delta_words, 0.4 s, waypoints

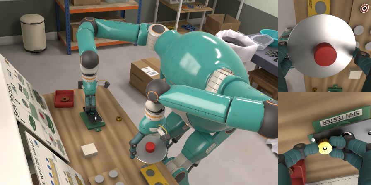R -140 755 958, -1 100 0, 26 0 -97, 16, tips 0 -18 129, 12 15 131, -12 15 131. L 100 670 650, 0 100 0, -89 0 -46, 93, tips 0 58 145, 12 -54 147, -12 -51 147. Base. Camera 797, 6 56 82, 99 -10 0

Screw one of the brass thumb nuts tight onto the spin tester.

R right 0 tipnear 1 cw 56 close 15t500508495i500492496m500492496 L up 1 close 15t500484500i500514501m500507501 B500500500
